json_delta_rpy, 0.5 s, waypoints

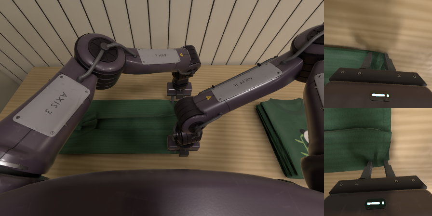R 277 -77 16, 1 0 -100, 1 -100 0, 35. L 529 -80 17, 0 0 -100, 0 -100 0, 35. Base. Head 0 58. Camera 124 -1 602, 53 0 -85, 0 -100 0

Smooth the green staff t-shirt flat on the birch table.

{"right": {"position": {"x": -0.2, "y": 1.9, "z": -2.6}, "rotation": {"roll": -0.1, "pitch": 0.0, "yaw": 0.0}, "grip": 0.24}, "left": {"position": {"x": 0.3, "y": 2.3, "z": -2.0}, "rotation": {"roll": 0.1, "pitch": -0.3, "yaw": 0.0}, "grip": 0.24}, "base": {"forward": -0.1, "left": 0.0, "turn_left": 0.0}, "head": {"pan": -0.1, "tilt": -0.1}}
